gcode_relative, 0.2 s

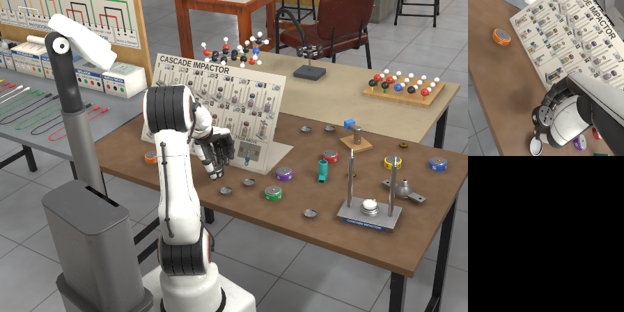R 477 343 64, 11 -13 -99, 76 65 0, 49, tips 22 31 176, 30 102 178, 6 101 178, -18 97 173, -39 100 155. Base. Camera -578 -875 1083, 59 62 -52, 69 -72 -7

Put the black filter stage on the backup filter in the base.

G91 G1 X23.9 Y-39.6 Z12.6 A0.0 B0.0 C0.0 S34.6
